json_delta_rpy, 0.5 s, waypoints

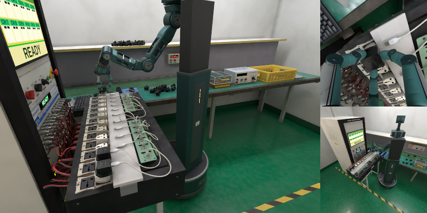R 277 466 193, 4 7 -100, -99 -10 -5, 35, tips 0 -26 152, 20 11 151, -24 14 152. Base. Camera -794 922 540, 68 -61 -41, -68 -74 -2

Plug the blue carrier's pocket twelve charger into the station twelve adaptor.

{"arm": {"position": {"x": -0.8, "y": 0.1, "z": -4.6}, "grip": 0.13, "thumb": {"thumb_x": -1.0, "thumb_y": 29.0, "thumb_z": -16.0}, "index": {"index_x": -28.0, "index_y": -15.0, "index_z": -17.0}, "middle": {"middle_x": 35.0, "middle_y": -26.0, "middle_z": -27.0}}, "base": {"forward": 0.1, "left": 0.0, "turn_left": 0.0}}
